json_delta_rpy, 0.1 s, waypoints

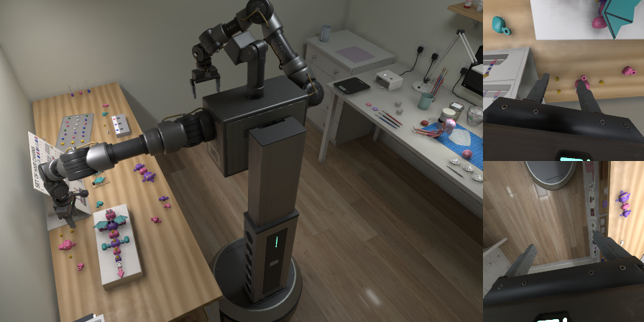R 455 34 417, 0 0 -100, 0 100 0, 110. L 266 760 96, 0 -1 -100, -95 32 0, 54. Base. Camera -897 548 1299, 65 -34 -68, -46 -89 0

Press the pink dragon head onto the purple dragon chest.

{"right": {"position": {"x": 0.2, "y": 0.0, "z": -0.1}}, "left": {"position": {"x": -42.6, "y": 50.6, "z": -17.5}, "rotation": {"roll": 0.0, "pitch": 0.0, "yaw": 5.8}}, "base": {"forward": 0.2, "left": 0.0, "turn_left": 0.0}}
